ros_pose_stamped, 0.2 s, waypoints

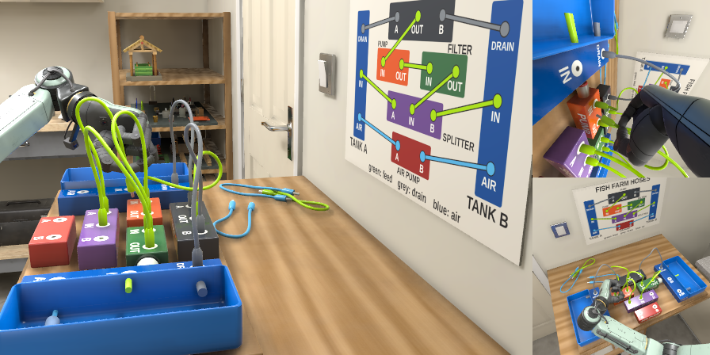R 568 181 126, 3 -85 -52, 100 0 6, 0, tips 21 46 128, 25 62 131, 8 54 77, -13 50 69. Base. Camera 584 -833 371, 22 94 -25, 97 -22 0
pose: {position: {x: 0.5677, y: 0.1813, z: 0.1257}, orientation: {x: 0.627, y: 0.607, z: -0.328, w: 0.363}}
gripper: {position: 0.0000}
thumb: {thumb_x: 0.0209, thumb_y: 0.0459, thumb_z: 0.1284}
index: {index_x: 0.0252, index_y: 0.0624, index_z: 0.1306}
middle: {middle_x: 0.0080, middle_y: 0.0537, middle_z: 0.0766}
ring: {ring_x: -0.0135, ring_y: 0.0501, ring_z: 0.0686}
base: {forward: 0.0000, left: 0.0000, turn_left: 0.000}

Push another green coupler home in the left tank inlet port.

pose: {position: {x: 0.5684, y: 0.2311, z: 0.1328}, orientation: {x: 0.551, y: 0.630, z: -0.347, w: 0.424}}
thumb: {thumb_x: 0.0260, thumb_y: 0.0704, thumb_z: 0.1123}
index: {index_x: 0.0307, index_y: 0.0404, index_z: 0.1136}
middle: {middle_x: 0.0080, middle_y: 0.0538, middle_z: 0.0762}
ring: {ring_x: -0.0135, ring_y: 0.0521, ring_z: 0.0676}
base: {forward: 0.0000, left: 0.0000, turn_left: -0.001}
